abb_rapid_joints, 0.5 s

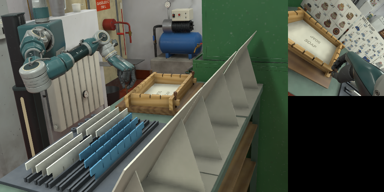R joints 55 68 -48 127 51 -92 65, 483 -261 109, -2 -3 -100, 96 -28 -1, 4, tips 15 36 124, 24 53 124, 7 58 125, -10 43 56, -22 42 51. Torso joints 658. Base. Camera 719 -1637 551, -11 94 -34, 99 9 -7
MoveAbsJ [55.2,68.3,-48.5,127.2,50.8,-91.8,64.6], vmax, fine, tool0;
g_MoveTo 4.2;
Set_thumb [14.9,36.2,124.4];
Set_index [24.0,52.9,124.4];
Set_middle [6.8,57.8,125.2];
Set_ring [-10.0,43.0,55.8];
Set_little [-21.9,41.9,50.6];
Set_torso [658.2];
Set_base [0.0,0.0,0.0];

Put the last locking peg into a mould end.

MoveAbsJ [53.7,68.4,-49.1,127.2,49.2,-90.3,65.1], vmax, fine, tool0;
g_MoveTo 0.0;
Set_thumb [14.0,49.2,120.2];
Set_index [22.9,50.1,123.9];
Set_middle [5.8,46.7,119.4];
Set_ring [-10.4,42.5,55.8];
Set_little [-21.4,41.5,50.9];
